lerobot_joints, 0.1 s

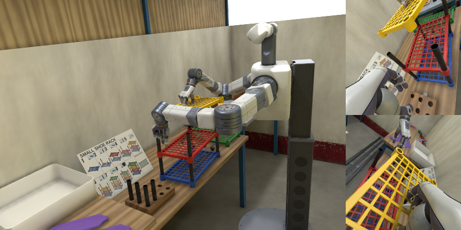R joints 59 29 -43 108 72 -89 -4, 516 -59 382, -1 -1 -100, 43 90 -1, 33, tips 14 11 124, 15 75 125, 6 45 63, -10 43 56, -22 42 51. L joints 77 73 -79 96 111 -60 -43, 529 339 322, -1 -1 -100, -51 86 0, 34, tips 15 -22 124, 24 -71 125, 7 -72 125, -10 -40 66, -22 -40 59. Torso joints 705. Base. Camera 50 1474 848, 33 -89 -30, -94 -32 -10
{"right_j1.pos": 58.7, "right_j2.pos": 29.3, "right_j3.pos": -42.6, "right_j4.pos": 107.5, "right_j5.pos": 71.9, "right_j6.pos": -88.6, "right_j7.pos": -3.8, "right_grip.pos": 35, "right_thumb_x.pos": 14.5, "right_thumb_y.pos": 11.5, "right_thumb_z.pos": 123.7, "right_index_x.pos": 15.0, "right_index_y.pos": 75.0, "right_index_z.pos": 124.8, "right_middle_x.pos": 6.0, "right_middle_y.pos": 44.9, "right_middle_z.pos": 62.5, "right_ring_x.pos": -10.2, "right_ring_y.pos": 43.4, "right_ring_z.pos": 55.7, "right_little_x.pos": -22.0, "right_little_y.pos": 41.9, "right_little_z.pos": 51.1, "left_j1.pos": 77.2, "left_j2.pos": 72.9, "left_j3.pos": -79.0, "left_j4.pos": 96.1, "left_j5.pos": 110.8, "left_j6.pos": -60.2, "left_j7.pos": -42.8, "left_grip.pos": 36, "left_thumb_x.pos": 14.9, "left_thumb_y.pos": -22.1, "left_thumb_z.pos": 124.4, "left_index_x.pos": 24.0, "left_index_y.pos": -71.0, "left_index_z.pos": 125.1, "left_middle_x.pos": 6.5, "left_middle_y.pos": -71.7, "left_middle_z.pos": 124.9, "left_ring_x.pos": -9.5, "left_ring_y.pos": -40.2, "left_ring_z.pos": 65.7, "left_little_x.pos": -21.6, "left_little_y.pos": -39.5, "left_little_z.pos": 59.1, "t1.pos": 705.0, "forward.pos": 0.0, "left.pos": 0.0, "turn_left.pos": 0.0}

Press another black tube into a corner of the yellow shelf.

{"right_j1.pos": 60.3, "right_j2.pos": 21.8, "right_j3.pos": -46.7, "right_j4.pos": 102.5, "right_j5.pos": 72.4, "right_j6.pos": -87.6, "right_j7.pos": -9.9, "right_grip.pos": 19, "right_thumb_x.pos": 15.7, "right_thumb_y.pos": 28.3, "right_thumb_z.pos": 121.8, "right_index_x.pos": 17.0, "right_index_y.pos": 59.1, "right_index_z.pos": 122.7, "right_middle_x.pos": 6.1, "right_middle_y.pos": 44.9, "right_middle_z.pos": 62.4, "right_ring_x.pos": -10.3, "right_ring_y.pos": 43.7, "right_ring_z.pos": 55.4, "right_little_x.pos": -21.4, "right_little_y.pos": 41.3, "right_little_z.pos": 51.3, "left_j1.pos": 73.7, "left_j2.pos": 69.6, "left_j3.pos": -78.4, "left_j4.pos": 83.9, "left_j5.pos": 114.2, "left_j6.pos": -61.7, "left_j7.pos": -54.7, "left_grip.pos": 36, "left_thumb_x.pos": 14.9, "left_thumb_y.pos": -21.7, "left_thumb_z.pos": 124.3, "left_index_x.pos": 23.9, "left_index_y.pos": -71.1, "left_index_z.pos": 125.1, "left_middle_x.pos": 6.5, "left_middle_y.pos": -71.8, "left_middle_z.pos": 124.9, "left_ring_x.pos": -9.5, "left_ring_y.pos": -40.2, "left_ring_z.pos": 65.8, "left_little_x.pos": -21.4, "left_little_y.pos": -39.6, "left_little_z.pos": 58.8, "t1.pos": 705.1, "forward.pos": 0.0, "left.pos": 0.1, "turn_left.pos": 0.0}
